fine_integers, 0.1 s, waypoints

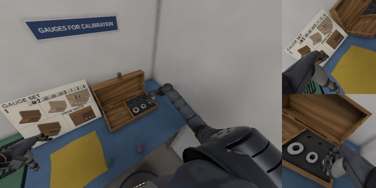R 548 -333 55, -2 16 -99, 99 11 -1, 30, tips 15 24 124, 24 70 125, 6 69 125, -10 43 56, -22 42 51. L 425 306 159, 1 0 -100, -97 23 -1, 96, tips 15 12 123, 21 -105 125, 4 -107 126, -13 -107 122, -28 -105 102. Base. Camera 122 -36 645, 64 -32 -70, -45 -89 0
54781,-33289,5526,-20133,-22377,-1616,3034,1548,2393,12407,2381,6984,12521,617,6870,12507,-1030,4273,5551,-2199,4166,5064,42544,30589,15905,-19410,24619,-113,9600,1503,1222,12295,2101,-10464,12459,394,-10654,12551,-1262,-10697,12198,-2805,-10462,10206,0,0,0

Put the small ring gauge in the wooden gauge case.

54834,-33339,5565,-20136,-22376,-1611,1603,1626,3926,12002,2271,6078,12319,642,6096,12293,-1043,4300,5515,-2142,4123,5092,41877,31510,15308,-19444,24648,-62,9600,1520,1165,12297,2099,-10535,12437,400,-10622,12529,-1259,-10711,12195,-2814,-10439,10221,4,1,-7
